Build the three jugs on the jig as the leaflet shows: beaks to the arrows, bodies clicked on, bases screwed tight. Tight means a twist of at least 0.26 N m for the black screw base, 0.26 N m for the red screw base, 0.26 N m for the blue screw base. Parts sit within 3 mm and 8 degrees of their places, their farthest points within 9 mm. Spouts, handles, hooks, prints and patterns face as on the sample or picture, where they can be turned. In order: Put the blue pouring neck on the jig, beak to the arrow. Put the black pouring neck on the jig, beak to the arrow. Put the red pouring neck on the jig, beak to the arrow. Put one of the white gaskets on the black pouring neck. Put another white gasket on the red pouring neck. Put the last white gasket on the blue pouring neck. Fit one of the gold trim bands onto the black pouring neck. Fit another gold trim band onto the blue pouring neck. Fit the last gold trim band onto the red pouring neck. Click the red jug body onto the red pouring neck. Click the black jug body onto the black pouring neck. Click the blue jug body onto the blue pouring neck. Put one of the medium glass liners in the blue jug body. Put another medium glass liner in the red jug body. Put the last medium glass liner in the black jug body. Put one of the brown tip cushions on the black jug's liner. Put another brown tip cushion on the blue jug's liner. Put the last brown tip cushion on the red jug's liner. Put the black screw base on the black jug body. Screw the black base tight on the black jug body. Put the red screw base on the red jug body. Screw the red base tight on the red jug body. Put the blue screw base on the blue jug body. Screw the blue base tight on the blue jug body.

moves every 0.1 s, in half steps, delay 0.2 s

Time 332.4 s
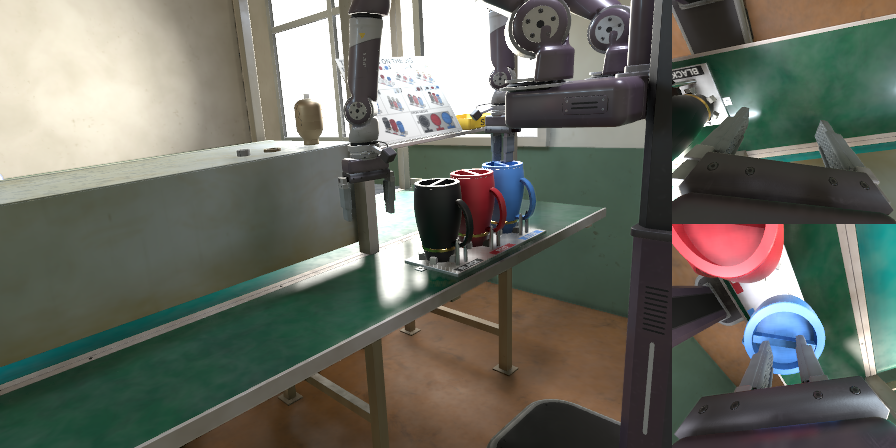C515 R616556599499600500455499589034e624428592 L511566509500600500406500465094e530441503

R547470538508480503532
R565468553508474503500
R572464564509470502515
R568464563507470500500
R558468553507474500507
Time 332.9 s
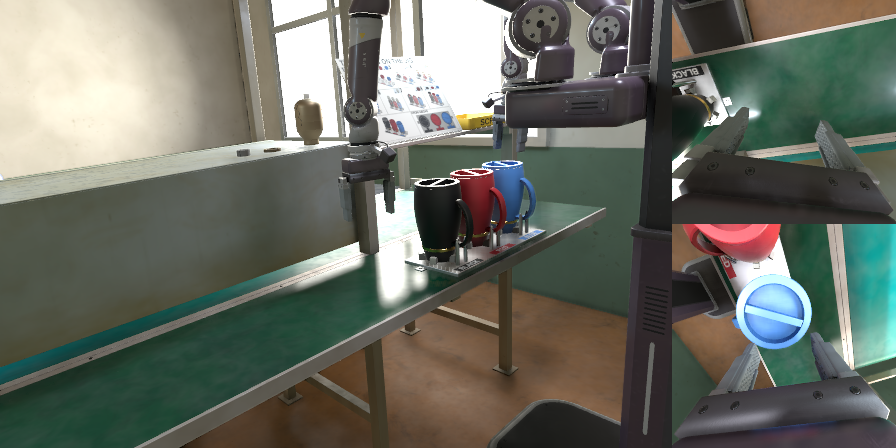C515 R627547608493599507442490581086e640421595 L511566509500600500406500465094e530441503

R544476541504482501500
R530482527503488500500e530490503 Le500500500
R516488515
hold
R504494501
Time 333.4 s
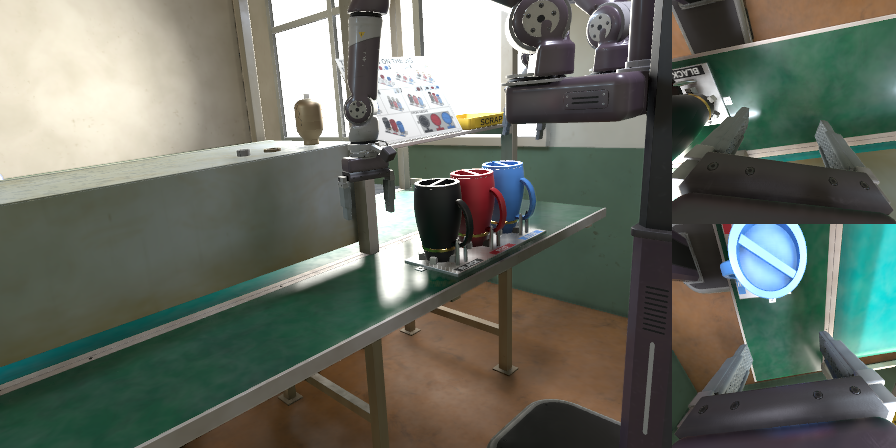C515 R638542619490599510429486569094e650417598 L511566509500600500406500465094e529442503

hold
hold
hold
hold
hold
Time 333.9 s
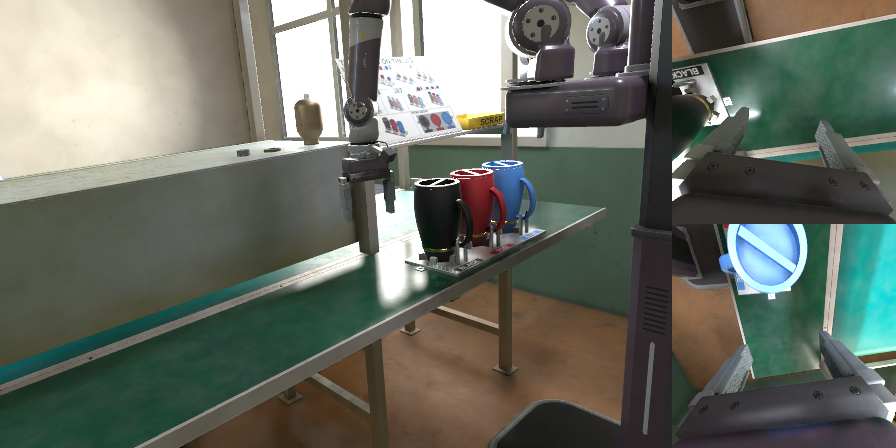C515 R639541619491599511428486568094e650417597 L511566509500600500406500465094e530441504

hold
hold
hold
hold
hold
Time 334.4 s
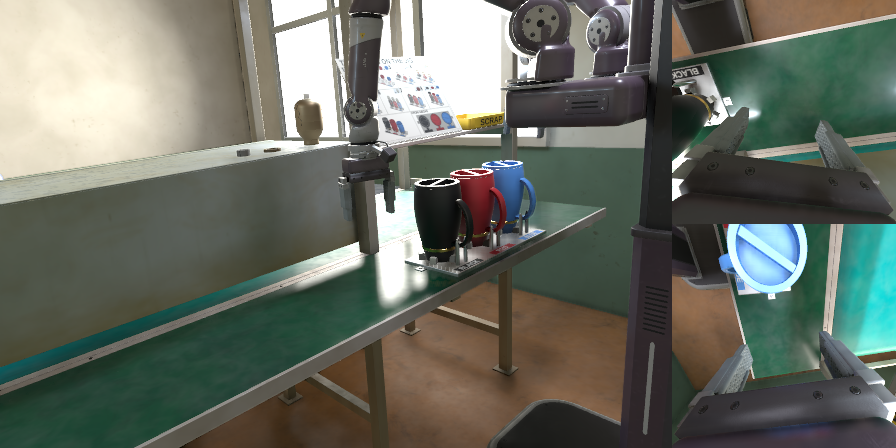C515 R639541619491599511428486568094e650417597 L511566509500600500406500465094e530441504

hold
hold
hold
hold
hold
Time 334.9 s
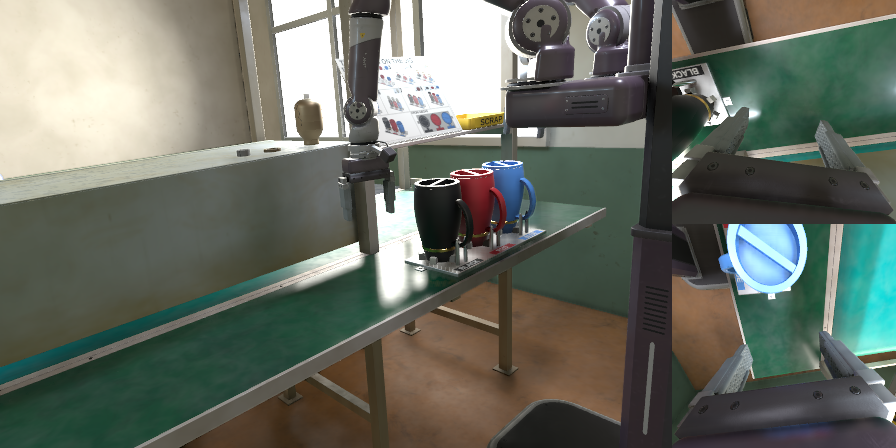C515 R639541619491599511428486568094e650417597 L511566509500600500406500465094e530441504

done
